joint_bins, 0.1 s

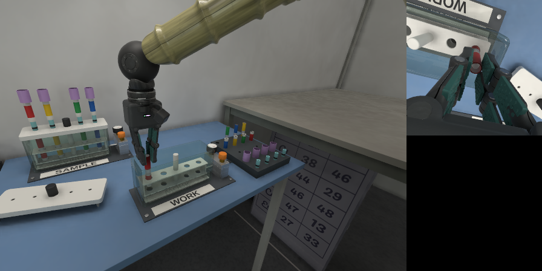R joints 143 2 40 94 -28 -60 47, 709 91 989, 0 0 -100, -2 100 0, 15. Torso joints 485. Camera 272 218 1244, 74 -53 -40, -56 -83 6

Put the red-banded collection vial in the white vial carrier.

127 128 128 129 127 130 129 21 128
